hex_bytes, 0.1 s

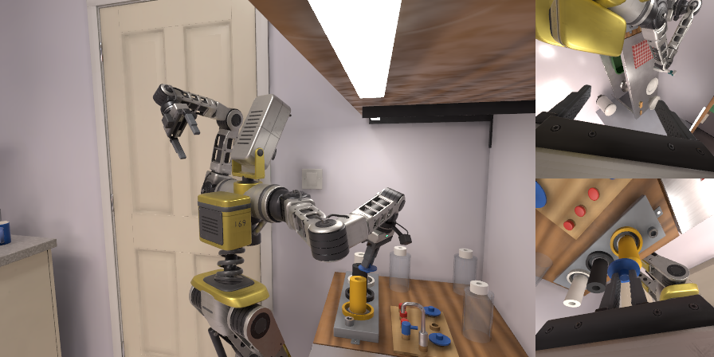R 295 390 1039, -24 94 23, -69 0 -72, 16. L -249 27 1130, 45 77 -46, 51 -64 -57, 110. Base. Camera 586, 0 12 99, 100 2 0

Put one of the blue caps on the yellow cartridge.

7D48248557E88017B9E7E800800800800800800000800800800
